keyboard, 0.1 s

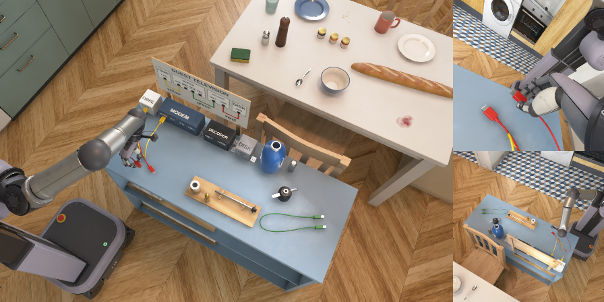R -339 1271 539, 18 97 -17, -69 0 -72, 11, tips 12 26 104, 20 49 105, 4 49 105, -8 36 47. Base. Camera 1352, 1 91 42, 100 -1 0

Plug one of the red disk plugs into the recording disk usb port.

> a4 r11 w4 k1 q4 l1 x11
